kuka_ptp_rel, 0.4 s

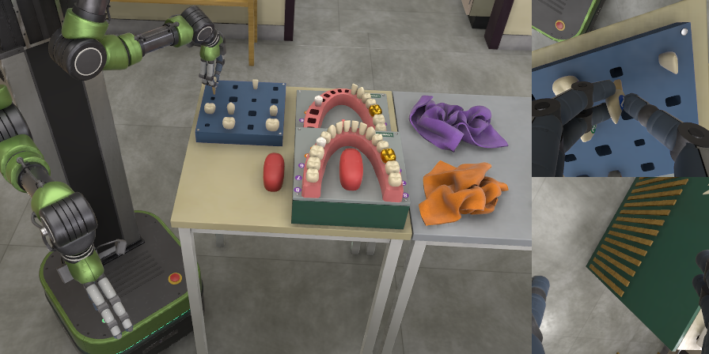R joints 0 16 88 0 -112 0, 618 -222 162, 53 0 -85, 85 0 53, 126, tips 0 -75 146, 12 74 147, -12 74 147. L joints 94 -39 125 -18 -50 -151, 42 416 98, 0 0 -100, -44 90 0, 6, tips 0 10 144, 12 -13 146, -12 -13 146. Torso joints 767. Base. Camera 1276 -369 1153, -55 44 -71, 62 79 1

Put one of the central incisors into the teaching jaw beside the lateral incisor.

R: PTP_REL {A1 0.04, A2 0.11, A3 -0.24, A4 0.01, A5 0.09, A6 -0.04}
L: PTP_REL {A1 -15.51, A2 15.93, A3 -6.76, A4 -5.64, A5 -12.79, A6 9.06}
L: GRIP(0.0)
